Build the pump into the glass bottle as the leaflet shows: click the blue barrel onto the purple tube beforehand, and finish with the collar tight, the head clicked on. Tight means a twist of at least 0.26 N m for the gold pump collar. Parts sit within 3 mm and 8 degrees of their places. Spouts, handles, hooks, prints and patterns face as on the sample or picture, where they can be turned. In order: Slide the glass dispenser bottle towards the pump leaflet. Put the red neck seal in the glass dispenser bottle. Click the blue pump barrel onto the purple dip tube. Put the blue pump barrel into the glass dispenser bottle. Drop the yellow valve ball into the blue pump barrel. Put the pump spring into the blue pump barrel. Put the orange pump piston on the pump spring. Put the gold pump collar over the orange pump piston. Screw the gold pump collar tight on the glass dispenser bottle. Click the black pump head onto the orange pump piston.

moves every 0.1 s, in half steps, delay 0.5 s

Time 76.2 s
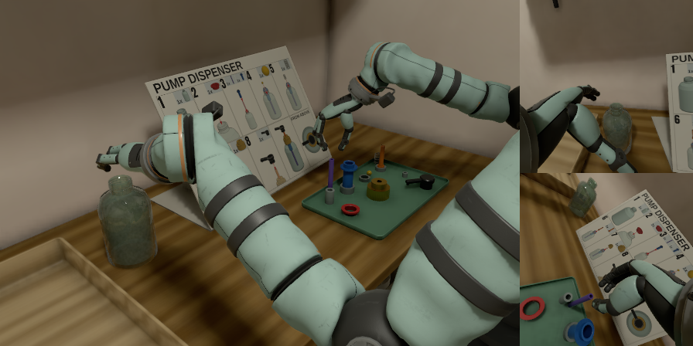C527 R538597469500600500402500519022t513522604i520557606m505557605e632573458 L456580403498569572598516488081t513528592i517394592m503393594e531580320

L476548498530482492500
L478546498528482493500
L480538497525484495500
L485526497519488496500
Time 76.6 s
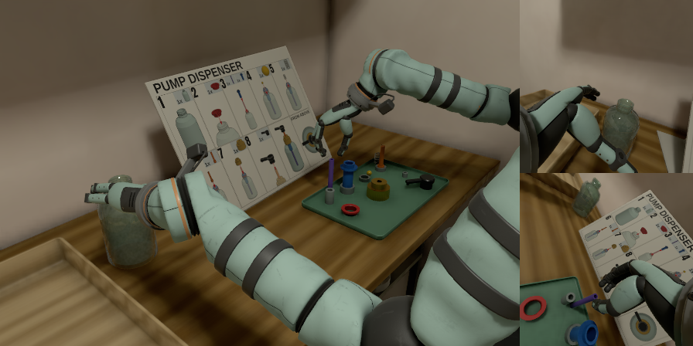C527 R538599468500600500402500518022t513522604i520557606m505557605e632573457 L450591403490550586599511505081t513528592i517394592m503393594e536582323

L492516498511492499500
L497504499504496500500
hold
L502496499
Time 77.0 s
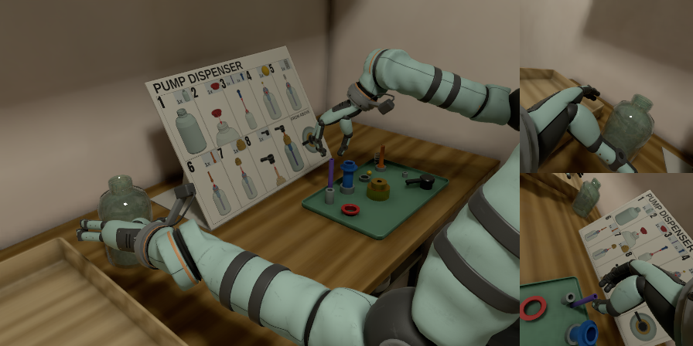C527 R538599468500600500402500519022t513522604i520557606m505557605e632573457 L444602403480531593598503520081t513528592i517394592m503393594e535582326

hold
hold
hold
R501496497 L503494498
